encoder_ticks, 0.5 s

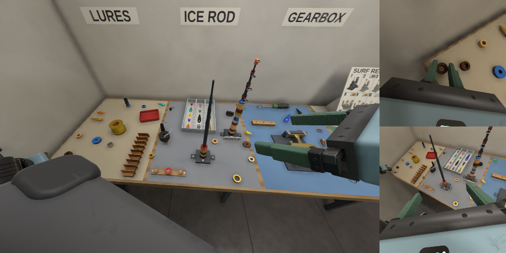R joints 119 47 -60 136 85 -67 33, 413 -50 332, 38 68 -63, 87 -49 0, 110. L joints 105 134 -117 131 17 -50 102, 168 667 39, 27 62 -73, 92 -40 1, 27. Torso joints 363. Base. Head 26 46. Camera 202 35 506, 63 30 -72, 44 -90 0
3401,2579,1368,3591,3010,1289,2420,110,3248,3570,716,3537,2240,1476,3207,27,363,0,0,2048,2343,2570

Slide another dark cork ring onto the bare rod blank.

3404,2578,1370,3590,3013,1288,2420,110,3132,3546,974,3596,2434,1510,3040,24,362,0,0,2048,2343,2569
